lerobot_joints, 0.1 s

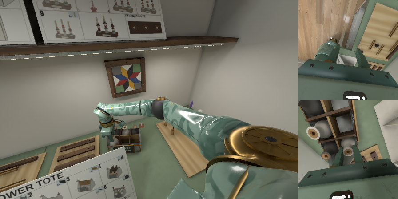R joints 74 22 -85 64 -136 97 -38, 554 -160 917, 0 -1 -100, -78 62 -1, 28. L joints 76 72 -71 89 -132 113 -128, 451 477 1059, 0 0 -100, 96 -29 0, 50. Torso joints 406. Base. Head -42 34. Camera 110 -59 1462, 62 -55 -56, -67 -74 0
{"right_j1.pos": 73.8, "right_j2.pos": 21.6, "right_j3.pos": -84.7, "right_j4.pos": 64.2, "right_j5.pos": -135.9, "right_j6.pos": 96.5, "right_j7.pos": -37.7, "right_grip.pos": 25, "left_j1.pos": 76.3, "left_j2.pos": 72.0, "left_j3.pos": -70.6, "left_j4.pos": 89.3, "left_j5.pos": -132.3, "left_j6.pos": 112.9, "left_j7.pos": -127.7, "left_grip.pos": 45, "t1.pos": 406.3, "forward.pos": 0.0, "left.pos": 0.0, "turn_left.pos": 0.0, "pan.pos": -41.9, "tilt.pos": 34.0}

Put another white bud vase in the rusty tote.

{"right_j1.pos": 73.8, "right_j2.pos": 21.6, "right_j3.pos": -84.7, "right_j4.pos": 64.2, "right_j5.pos": -135.9, "right_j6.pos": 96.5, "right_j7.pos": -37.6, "right_grip.pos": 38, "left_j1.pos": 76.3, "left_j2.pos": 72.0, "left_j3.pos": -70.6, "left_j4.pos": 89.2, "left_j5.pos": -132.3, "left_j6.pos": 112.9, "left_j7.pos": -127.7, "left_grip.pos": 45, "t1.pos": 406.4, "forward.pos": 0.0, "left.pos": -0.1, "turn_left.pos": 0.0, "pan.pos": -41.8, "tilt.pos": 34.0}
